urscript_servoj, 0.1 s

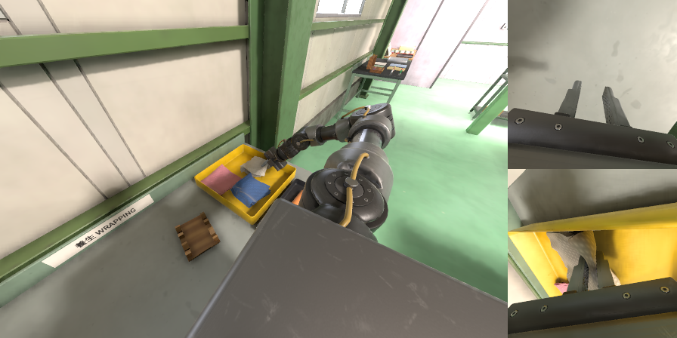R joints 91 98 -124 95 -21 -2 0, 405 -678 32, 59 -2 -81, -81 8 -59, 14. L joints 121 62 -130 116 -73 7 -140, 431 444 143, 0 0 -100, -98 18 0, 35. Torso joints 723. Base. Head -58 42. Camera 95 -71 626, 39 -63 -67, -85 -53 0
servoj([1.5945, 1.7090, -2.1684, 1.6649, -0.3704, -0.0298, 0.0027]) # right
rq_move(224) # right
servoj([2.1066, 1.0754, -2.2746, 2.0215, -1.2705, 0.1243, -2.4474]) # left
rq_move(174) # left
set_torso([0.723])
set_base([0.000, 0.000, 0.0000])
set_head([-1.0107, 0.7337])

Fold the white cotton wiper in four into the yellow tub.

servoj([1.5955, 1.7146, -2.1627, 1.6687, -0.3772, -0.0301, 0.0001]) # right
